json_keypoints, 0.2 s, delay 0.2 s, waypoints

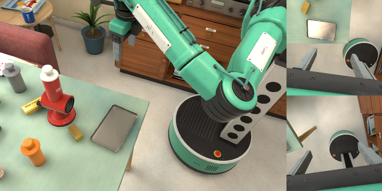R 535 96 435, 0 0 -100, 0 -100 0, 110. L 454 550 360, 0 -1 -100, 0 -100 1, 80. Camera 185 1055 832, 21 -60 -77, -89 -45 11
{"right": {"points": [535.4, 96.7, 555.4, 535.2, 161.5, 435.3, 535.2, 31.5, 435.5]}, "left": {"points": [453.7, 551.0, 480.2, 454.1, 500.2, 360.5, 454.0, 600.2, 359.9]}}

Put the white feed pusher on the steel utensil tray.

{"right": {"points": [535.4, 96.0, 555.5, 535.3, 161.0, 435.5, 535.2, 31.0, 435.5]}, "left": {"points": [534.2, 607.3, 464.1, 534.0, 557.1, 344.2, 534.0, 657.1, 344.0]}}
